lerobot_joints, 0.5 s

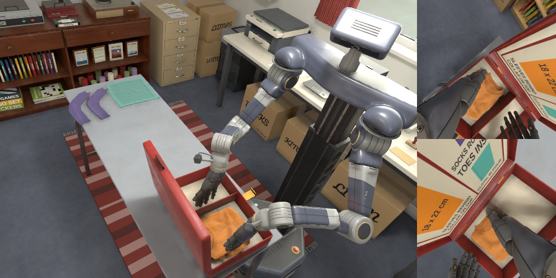R joints 6 36 -35 85 30 -89 125, 539 23 200, 19 84 -51, 18 -54 -82, 30, tips 56 104 74, 27 144 97, 4 154 102, -18 145 97, -40 123 85. L joints 44 43 -65 86 58 -80 111, 529 90 186, 9 -90 -43, -24 -44 87, 29, tips 56 -104 74, 27 -143 97, 4 -153 102, -17 -145 97, -40 -123 85. Torso joints 646. Base. Camera 1015 454 1120, -49 -55 -68, -82 56 13
{"right_j1.pos": 5.7, "right_j2.pos": 35.8, "right_j3.pos": -34.6, "right_j4.pos": 84.6, "right_j5.pos": 29.8, "right_j6.pos": -89.4, "right_j7.pos": 125.0, "right_grip.pos": 31, "right_thumb_x.pos": 55.7, "right_thumb_y.pos": 103.8, "right_thumb_z.pos": 74.3, "right_index_x.pos": 26.9, "right_index_y.pos": 143.6, "right_index_z.pos": 96.9, "right_middle_x.pos": 4.5, "right_middle_y.pos": 153.6, "right_middle_z.pos": 101.6, "right_ring_x.pos": -17.5, "right_ring_y.pos": 144.6, "right_ring_z.pos": 96.9, "right_little_x.pos": -40.0, "right_little_y.pos": 123.0, "right_little_z.pos": 85.2, "left_j1.pos": 43.8, "left_j2.pos": 42.7, "left_j3.pos": -65.3, "left_j4.pos": 86.3, "left_j5.pos": 58.1, "left_j6.pos": -79.8, "left_j7.pos": 110.8, "left_grip.pos": 30, "left_thumb_x.pos": 55.6, "left_thumb_y.pos": -104.1, "left_thumb_z.pos": 74.3, "left_index_x.pos": 27.0, "left_index_y.pos": -143.4, "left_index_z.pos": 97.3, "left_middle_x.pos": 4.1, "left_middle_y.pos": -153.3, "left_middle_z.pos": 101.9, "left_ring_x.pos": -17.3, "left_ring_y.pos": -145.4, "left_ring_z.pos": 97.3, "left_little_x.pos": -39.9, "left_little_y.pos": -122.8, "left_little_z.pos": 85.2, "t1.pos": 646.3, "forward.pos": 0.0, "left.pos": 0.0, "turn_left.pos": 0.0}

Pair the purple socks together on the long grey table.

{"right_j1.pos": 5.7, "right_j2.pos": 35.8, "right_j3.pos": -34.6, "right_j4.pos": 84.7, "right_j5.pos": 29.8, "right_j6.pos": -89.5, "right_j7.pos": 125.1, "right_grip.pos": 31, "right_thumb_x.pos": 55.8, "right_thumb_y.pos": 104.1, "right_thumb_z.pos": 73.7, "right_index_x.pos": 26.8, "right_index_y.pos": 143.9, "right_index_z.pos": 96.6, "right_middle_x.pos": 4.6, "right_middle_y.pos": 153.5, "right_middle_z.pos": 101.7, "right_ring_x.pos": -17.6, "right_ring_y.pos": 144.6, "right_ring_z.pos": 97.0, "right_little_x.pos": -40.2, "right_little_y.pos": 122.7, "right_little_z.pos": 84.9, "left_j1.pos": 44.0, "left_j2.pos": 45.4, "left_j3.pos": -66.2, "left_j4.pos": 91.6, "left_j5.pos": 57.5, "left_j6.pos": -83.8, "left_j7.pos": 115.7, "left_grip.pos": 30, "left_thumb_x.pos": 55.5, "left_thumb_y.pos": -103.5, "left_thumb_z.pos": 74.2, "left_index_x.pos": 27.0, "left_index_y.pos": -143.5, "left_index_z.pos": 97.2, "left_middle_x.pos": 4.0, "left_middle_y.pos": -153.9, "left_middle_z.pos": 101.5, "left_ring_x.pos": -17.4, "left_ring_y.pos": -145.3, "left_ring_z.pos": 97.4, "left_little_x.pos": -39.6, "left_little_y.pos": -122.6, "left_little_z.pos": 85.5, "t1.pos": 646.0, "forward.pos": 0.0, "left.pos": -0.1, "turn_left.pos": 0.0}
